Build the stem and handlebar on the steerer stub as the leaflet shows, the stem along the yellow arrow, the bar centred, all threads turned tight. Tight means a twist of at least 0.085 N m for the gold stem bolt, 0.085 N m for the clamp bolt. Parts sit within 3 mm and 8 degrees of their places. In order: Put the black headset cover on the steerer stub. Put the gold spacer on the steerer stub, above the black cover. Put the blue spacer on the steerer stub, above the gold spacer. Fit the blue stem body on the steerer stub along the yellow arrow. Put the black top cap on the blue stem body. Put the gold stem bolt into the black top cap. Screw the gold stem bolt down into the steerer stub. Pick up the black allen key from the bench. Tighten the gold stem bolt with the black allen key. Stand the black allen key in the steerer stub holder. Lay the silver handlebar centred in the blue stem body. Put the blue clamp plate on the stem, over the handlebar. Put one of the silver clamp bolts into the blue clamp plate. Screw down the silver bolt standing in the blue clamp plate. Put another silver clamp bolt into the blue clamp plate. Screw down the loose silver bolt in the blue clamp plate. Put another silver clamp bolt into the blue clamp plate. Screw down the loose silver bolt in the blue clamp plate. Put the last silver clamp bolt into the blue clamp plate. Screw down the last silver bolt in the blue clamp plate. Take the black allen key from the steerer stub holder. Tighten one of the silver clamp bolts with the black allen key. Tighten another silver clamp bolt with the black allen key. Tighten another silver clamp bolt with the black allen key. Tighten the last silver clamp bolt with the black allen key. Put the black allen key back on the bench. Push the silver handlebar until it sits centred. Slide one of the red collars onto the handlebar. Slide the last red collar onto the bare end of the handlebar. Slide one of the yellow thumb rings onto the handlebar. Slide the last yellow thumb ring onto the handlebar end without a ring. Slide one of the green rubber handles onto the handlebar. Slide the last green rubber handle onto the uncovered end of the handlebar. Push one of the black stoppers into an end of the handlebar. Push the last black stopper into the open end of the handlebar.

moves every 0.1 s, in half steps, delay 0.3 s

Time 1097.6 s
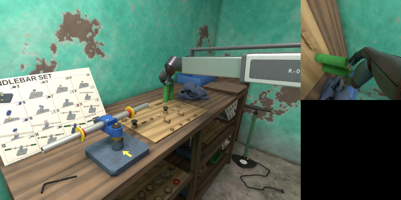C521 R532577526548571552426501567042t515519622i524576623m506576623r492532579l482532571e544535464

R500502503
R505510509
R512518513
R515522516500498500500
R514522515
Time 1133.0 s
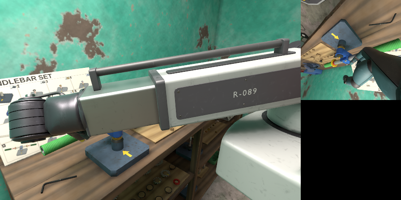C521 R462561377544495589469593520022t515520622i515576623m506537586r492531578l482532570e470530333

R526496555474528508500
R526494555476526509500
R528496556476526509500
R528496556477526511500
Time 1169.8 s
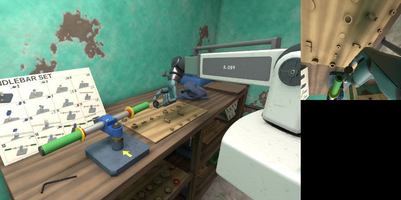C521 R510579446422535448547587487009t515525622i515564623m507533570r492528564l483531557e547531450

R510494496495524483500
R510494496495524483500
R507494496493524484500
R507494496493524484500
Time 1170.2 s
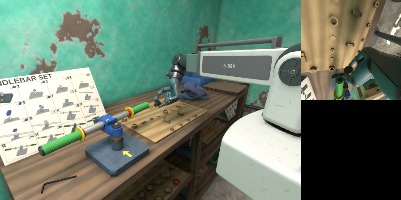C521 R512577446419543461555579473009t516525622i515564623m507533570r492528564l483531557e547528446

R506494495495522483500
R503494492493522484500
R498496486493520487500
R493498484496516490500
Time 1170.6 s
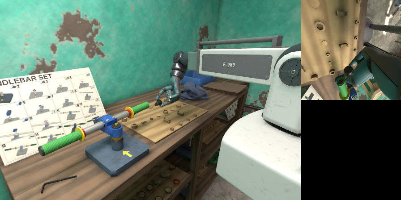C521 R514576445419553474558570459009t516525622i515564623m507533570r492528564l483531557e547525443

R493498490
R497498497499502499500
hold
hold
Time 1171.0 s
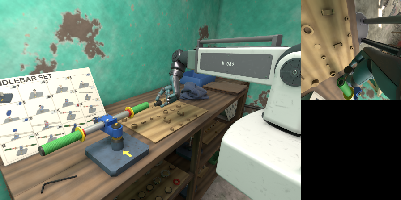C521 R513576442421558482558564450009t516525622i515564623m507533570r492528564l483531557e546524439

R484504512500498500500
R470508523
R462508527500498500500
R465506524500498500500
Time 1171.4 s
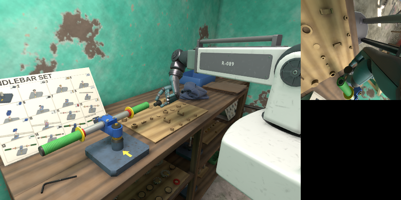C521 R511576442421558482559564450009t516525622i515564623m507533570r492528564l483531557e545524440

R474504513500498500500
R486502500
R493502496
R497504497
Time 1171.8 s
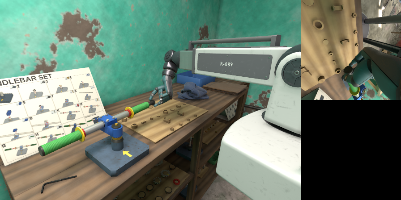C521 R504577447421559480560564451009t516525622i515564623m507533570r492528564l483531557e538525445

R497504497
R496502496
R490500490
R485498484
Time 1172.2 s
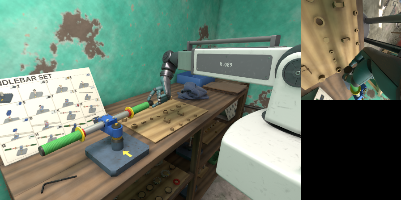C521 R503578446421558480560564451009t516525622i515564623m507533570r492528564l483531557e537526444

R485498484
R488500487t500513496
R489500488
R490500490
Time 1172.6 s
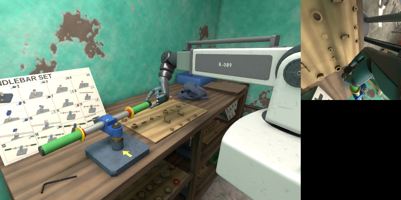C521 R500578442421559480560564451009t516525622i515564623m507533570r492528564l483531557e535526441

hold
R499500499
hold
hold
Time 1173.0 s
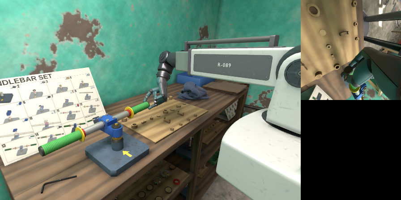C521 R499578440421559481560564451009t516525622i515564622m507533570r492528564l483531557e533526439

Rt500507498i501495499r500500499
Rt499500500i500501500r500500501
Rt500499500r499500500
Rr500500499
Rt500499500i500501500r500500499
hold
